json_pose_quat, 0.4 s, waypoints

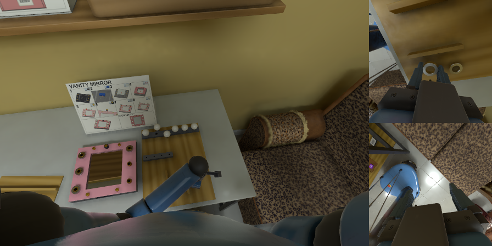R 32 -511 117, 0 0 -100, -40 -92 0, 94. L 310 -38 45, 0 0 -100, 98 -18 0, 37. Base. Camera 100 3 884, 54 3 -84, 5 -100 0
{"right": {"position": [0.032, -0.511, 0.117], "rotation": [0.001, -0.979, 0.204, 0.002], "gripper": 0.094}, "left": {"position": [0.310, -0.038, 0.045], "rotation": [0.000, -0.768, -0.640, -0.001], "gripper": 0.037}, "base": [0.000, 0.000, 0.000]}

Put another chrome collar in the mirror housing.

{"right": {"position": [0.031, -0.511, 0.117]}, "left": {"position": [0.321, 0.019, 0.080], "rotation": [-0.005, -0.768, -0.640, -0.012], "gripper": 0.028}}
